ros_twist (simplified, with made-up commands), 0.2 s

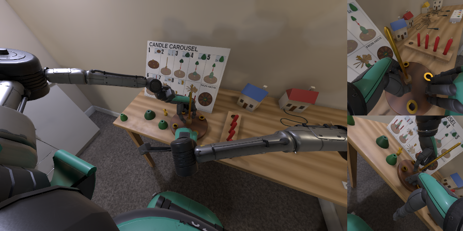R 330 106 30, 3 0 -100, 96 29 3, 96, tips 15 -12 123, 21 106 124, 4 106 126, -13 107 122, -28 104 102. L 464 119 50, -25 -32 -91, -80 60 0, 19, tips 15 -23 124, 16 -71 126, 6 -44 74, -10 -41 65, -21 -40 58. Base. Head 23 42. Camera 137 32 472, 58 29 -76, 38 -92 -6

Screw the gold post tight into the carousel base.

right_twist: {linear: {x: 0.000, y: 0.000, z: 0.000}, angular: {x: 0.00, y: 0.00, z: 0.00}}
right_gripper: {position: 0.096}
right_thumb: {thumb_x: 0.000, thumb_y: 0.000, thumb_z: 0.000}
right_index: {index_x: 0.000, index_y: 0.000, index_z: 0.000}
right_middle: {middle_x: 0.000, middle_y: 0.000, middle_z: 0.000}
right_ring: {ring_x: 0.000, ring_y: 0.000, ring_z: 0.000}
right_little: {little_x: 0.000, little_y: 0.000, little_z: 0.000}
left_twist: {linear: {x: -0.001, y: 0.000, z: -0.002}, angular: {x: 0.00, y: -0.01, z: 0.79}}
left_gripper: {position: 0.019}
left_thumb: {thumb_x: 0.000, thumb_y: 0.000, thumb_z: 0.000}
left_index: {index_x: 0.000, index_y: 0.000, index_z: 0.000}
left_middle: {middle_x: 0.000, middle_y: 0.000, middle_z: 0.000}
left_ring: {ring_x: 0.000, ring_y: 0.000, ring_z: 0.000}
left_little: {little_x: 0.000, little_y: 0.000, little_z: 0.000}
cmd_vel: {linear: {x: 0.000, y: 0.000}, angular: {z: 0.00}}
head: {pan: 0.00, tilt: 0.00}
